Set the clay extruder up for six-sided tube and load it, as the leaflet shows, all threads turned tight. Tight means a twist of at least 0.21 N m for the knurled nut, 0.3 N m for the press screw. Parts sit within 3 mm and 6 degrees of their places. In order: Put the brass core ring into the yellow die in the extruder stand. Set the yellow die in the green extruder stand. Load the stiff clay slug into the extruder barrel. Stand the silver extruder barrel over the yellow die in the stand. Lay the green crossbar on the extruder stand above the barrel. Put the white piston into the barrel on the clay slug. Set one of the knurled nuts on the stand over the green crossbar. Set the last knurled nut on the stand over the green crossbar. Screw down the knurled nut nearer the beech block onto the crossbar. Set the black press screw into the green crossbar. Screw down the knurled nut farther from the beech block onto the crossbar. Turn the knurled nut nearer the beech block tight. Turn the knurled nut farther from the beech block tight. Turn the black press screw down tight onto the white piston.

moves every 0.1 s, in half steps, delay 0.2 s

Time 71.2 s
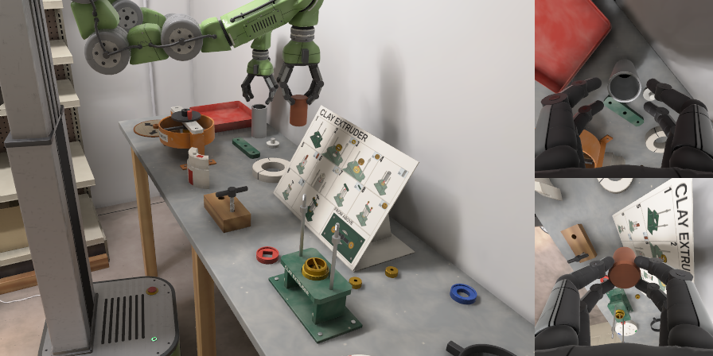C528 R522605570500600500599500516026t519480647i518522647m482523646r482479647e449565556 L493653705499600500594501466060t519538647i518462647m482463647r482538647e424585669

L496532499
L496520499t500495500i500505500m500505500r500495500
Lt500495500i500505500m500505500r500495500
Lt500495500i500505500m500505500r500495500
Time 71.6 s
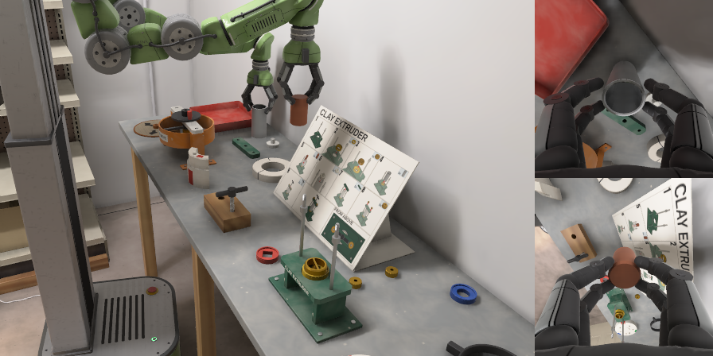C528 R522605570500600500599500516026t519480647i518522647m482523646r482479647e449565556 L493662704499600500594501466052t519534647i518466647m482466647r482534647e425586669

Lt500495500i500505500m500505500r500495500
Lt499500500i500501500m500501500r500495500
Lt500496499i500506499m500506499r500495499
Lt500489497i500516496m500516496r500485496
Lt500482495i500525492m500525492r500477493
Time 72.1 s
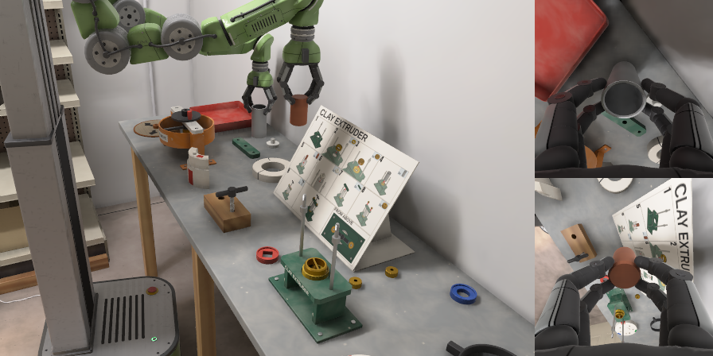C528 R522605570500600500599500516026t519480647i518522647m482523646r482479647e449565556 L493662704500600500594500466045t518530647i518469647m482469647r482530647e425587669

Lt500482494i500526491m500526491r500475492
hold
L498496499i500525492
hold
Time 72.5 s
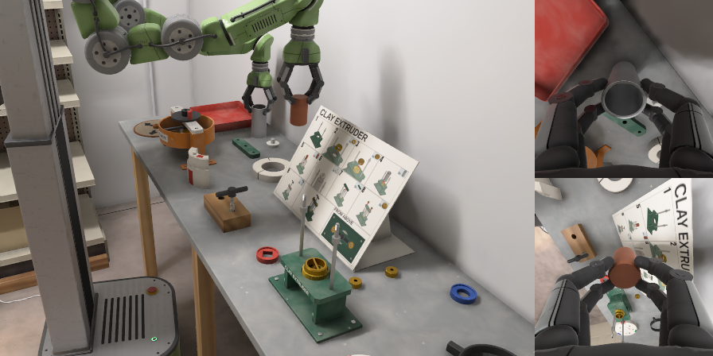C528 R522605570500600500599500516026t519480647i518522647m482523646r482479647e449565556 L493662704499600500594500466042t519528646i518471646m482472646r482529646e425587669

hold
R498498478 L499476494500498500500
R499496457e500488484 L498456486500496500500e502496500
R499496440 L503444462500490500500
R500496434 L506440434500484500500
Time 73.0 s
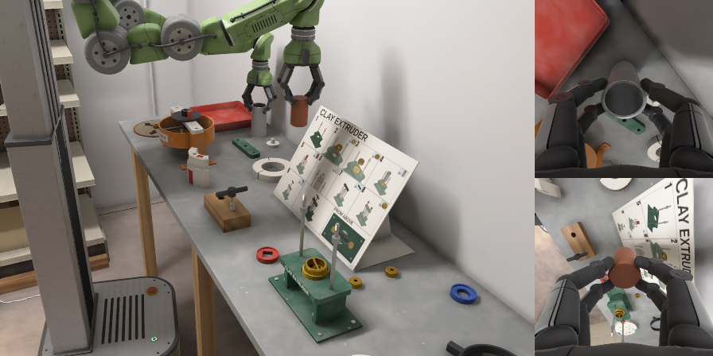C528 R523605567500600500599500516026t519480647i518522647m482523646r482479647e449565556 L493659704499600500595500467041t519528646i518471646m482472646r482528646e425587669

R502496442 L508444419500478500500
R502496458 L510450411500476500500
R499498480 L511458408500476500500
L511462408500474500500
